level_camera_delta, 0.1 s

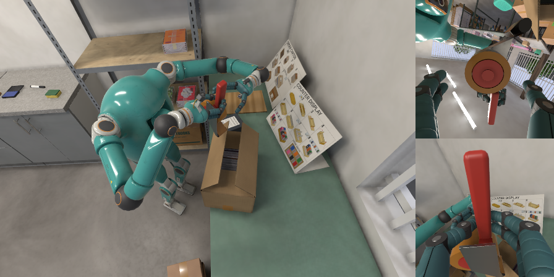R -4 514 589, 70 23 68, 63 27 -73, 16, tips 0 -18 144, 12 15 146, -12 15 146. L 29 605 699, -75 2 -67, 65 25 -72, 125, tips 0 73 146, 12 -70 147, -12 -70 147. Base. Camera 1015, -7 78 63, 100 9 0

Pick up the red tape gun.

R497498453509507504485t500524488i500482492m500478491 L512506509509493492501t500502499i500496500m500497500 B500500500
